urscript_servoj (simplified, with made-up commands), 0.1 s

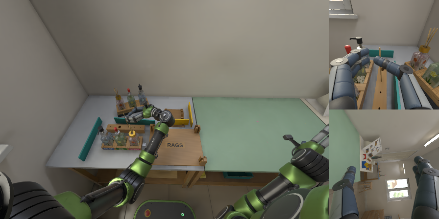R joints 53 0 141 1 -88 0, 392 -625 288, 61 -79 4, -2 3 100, 126, tips 0 -75 146, 12 74 147, -12 74 147. L joints -27 18 90 -79 -82 162, 581 224 181, -4 99 -12, 100 3 -7, 11, tips 0 -13 133, 12 -41 147, -12 -41 147. Torso joints 506. Base. Camera 111 1 749, 66 2 -75, 3 -100 0
right: servoj([0.9198, -0.0087, 2.4562, 0.0106, -1.5361, -0.0047])
right: rq_move(0)
right: set_thumb([0.000, -0.075, 0.146])
right: set_index([0.012, 0.074, 0.147])
right: set_middle([-0.012, 0.074, 0.147])
left: servoj([-0.4647, 0.3166, 1.5705, -1.3740, -1.4271, 2.8197])
left: rq_move(233)
left: set_thumb([0.000, -0.013, 0.133])
left: set_index([0.012, -0.041, 0.147])
left: set_middle([-0.012, -0.041, 0.147])
set_torso([0.506])
set_base([0.000, 0.000, 0.0000])

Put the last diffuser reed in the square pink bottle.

left: servoj([-0.4547, 0.3125, 1.5666, -1.3829, -1.4117, 2.8273])
set_base([0.000, 0.000, -0.0002])
